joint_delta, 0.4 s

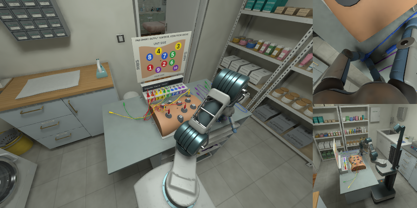R joints 39 33 29 102 0 49 12, 310 -483 898, 0 0 -100, 10 -99 0, 8, tips 0 -14 157, 124 0 138, 0 14 157, -124 0 138. Torso joints 596. Base. Camera 15 133 1570, 65 -27 -71, -38 -93 0

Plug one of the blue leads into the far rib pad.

R500500502500500498500492t500503498i496500503m500496497r504500503 B500500500
